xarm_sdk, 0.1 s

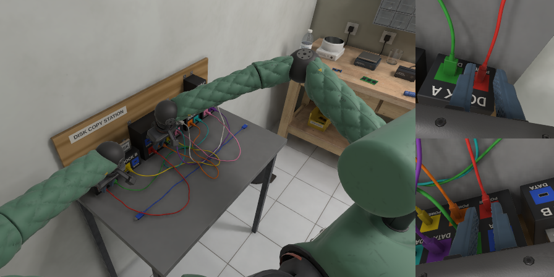R 823 163 91, 32 11 -94, -32 95 0, 18. L 734 399 66, 32 14 -94, -43 90 -1, 24. Camera -11 442 875, 64 -40 -65, -50 -86 3
right.set_servo_cartesian([823.3, 163.2, 91.1, 179.8, 20.0, -161.1])
right.set_gripper_position(137)
left.set_servo_cartesian([733.5, 399.3, 65.9, -179.6, 20.3, -154.6])
left.set_gripper_position(183)

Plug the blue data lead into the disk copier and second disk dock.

right.set_servo_cartesian([811.6, 134.7, 128.1, 179.9, 20.0, -168.1])
right.set_gripper_position(160)
left.set_servo_cartesian([717.6, 390.4, 73.7, -180.1, 20.2, -147.3])
